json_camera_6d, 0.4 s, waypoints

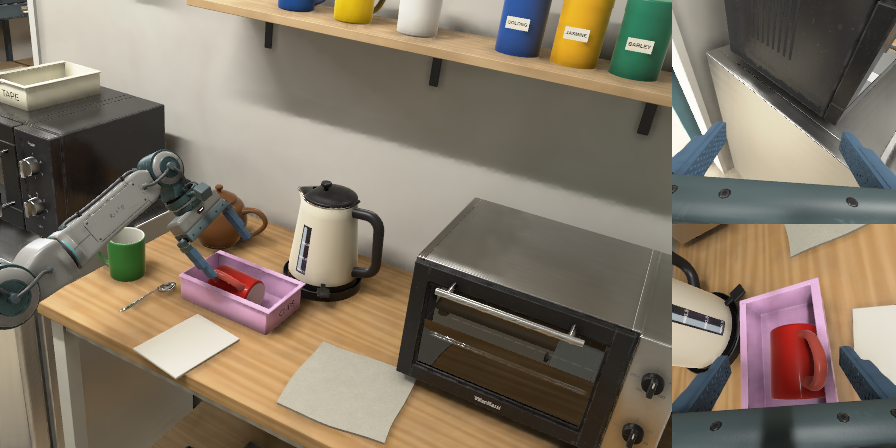R -216 58 1323, 55 76 35, -50 64 -59, 105. L -1162 -248 1707, 81 42 40, 21 42 -88, 110. Camera 1649, 10 -89 -45
{"right": {"position": [-0.216, 0.058, 1.323], "rotation": [0.670, -0.152, -0.727, -0.497, 0.635, -0.591], "gripper": 0.105}, "left": {"position": [-1.162, -0.248, 1.707], "rotation": [0.540, -0.803, -0.252, 0.214, 0.420, -0.882], "gripper": 0.110}}

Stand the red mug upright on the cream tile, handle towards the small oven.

{"right": {"position": [-0.192, 0.091, 1.337], "rotation": [0.599, -0.225, -0.769, -0.492, 0.654, -0.575], "gripper": 0.106}, "left": {"position": [-1.162, -0.249, 1.707], "rotation": [0.540, -0.803, -0.253, 0.214, 0.422, -0.881], "gripper": 0.110}}
